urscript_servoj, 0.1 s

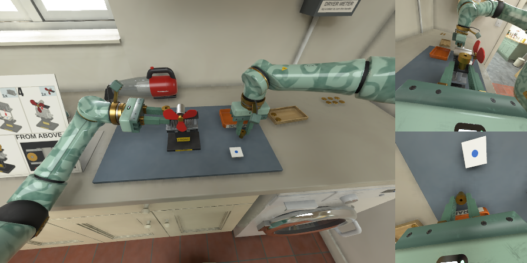R joints 109 37 -112 92 -108 90 -155, 526 -206 957, 0 -1 -100, -1 100 -1, 24. L joints 46 27 -27 90 -92 83 -86, 519 63 1054, -1 -99 -14, -100 1 1, 32. Torso joints 318. Base. Head -5 46. Camera 154 -6 1355, 69 -6 -72, -8 -100 0
servoj([1.8973, 0.6418, -1.9491, 1.6005, -1.8876, 1.5662, -2.6978]) # right
rq_move(199) # right
servoj([0.8059, 0.4693, -0.4675, 1.5679, -1.6023, 1.4570, -1.4944]) # left
rq_move(182) # left
set_torso([0.318])
set_base([0.000, 0.000, 0.0000])
set_head([-0.0802, 0.8016])

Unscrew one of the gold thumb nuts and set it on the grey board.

servoj([1.8963, 0.6421, -1.9493, 1.6011, -1.8880, 1.5651, -2.6969]) # right
rq_move(255) # right
servoj([0.8066, 0.4685, -0.4677, 1.5678, -1.6018, 1.4569, -1.4934]) # left
rq_move(255) # left
set_base([0.000, 0.000, -0.0001])
